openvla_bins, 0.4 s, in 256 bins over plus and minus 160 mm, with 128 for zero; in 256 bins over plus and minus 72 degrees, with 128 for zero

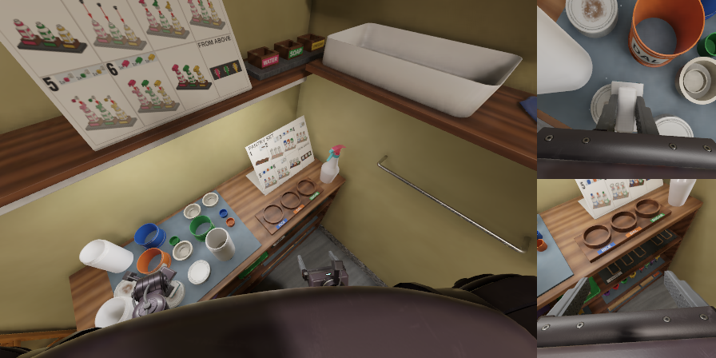R 167 277 633, -10 -24 97, 99 -10 8, 104. L -393 400 675, -32 46 83, 38 -74 56, 23. Base. Head -7 53. Camera 1649, 0 -61 -80

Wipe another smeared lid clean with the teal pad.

128 128 128 128 128 128 241 133 151 132 128 128 128 40 128 128 128 128 128
